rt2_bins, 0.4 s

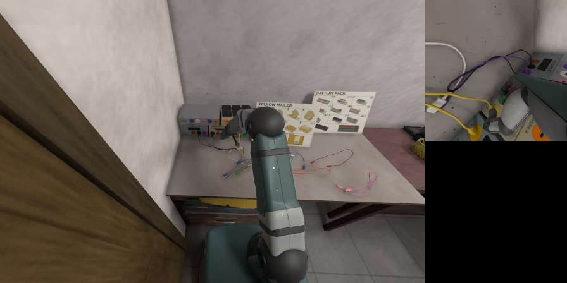R 708 83 61, 58 -51 -64, 22 85 -48, 16, tips 18 25 106, 17 69 108, 6 43 70. Base. Camera 19 176 757, 68 3 -74, 4 -100 0

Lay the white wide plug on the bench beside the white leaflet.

0 111 111 132 187 141 46 212 128 128 128 128 128 128 128 128 129 128 128 128
